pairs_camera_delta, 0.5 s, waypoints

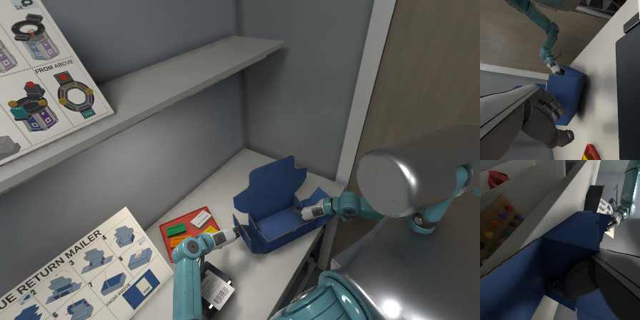R 253 211 1097, -28 1 96, -90 35 -27, 0, tips 18 38 124, 22 51 126, 3 49 124. L -46 281 943, 4 23 97, -90 42 -6, 32, tips 15 -23 124, 21 -70 125, 4 -71 125. Base. Camera 881, -6 -79 -61

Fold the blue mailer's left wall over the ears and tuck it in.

R: position x=+1 y=+2 z=+5 rotation rx=+1.0 ry=-0.1 rz=+0.1 thumb thumb_x=+3 thumb_y=+29 thumb_z=-14 index index_x=-3 index_y=-18 index_z=-8 middle middle_x=+2 middle_y=-7 middle_z=-4 | L: position x=+13 y=-4 z=+17 rotation rx=+0.0 ry=+1.1 rz=+1.0 grip=-1 thumb thumb_x=+0 thumb_y=+0 thumb_z=+0 index index_x=+0 index_y=+0 index_z=+0 middle middle_x=+0 middle_y=+0 middle_z=+0 | base forward=+0 left=+0 turn_left=+0.0
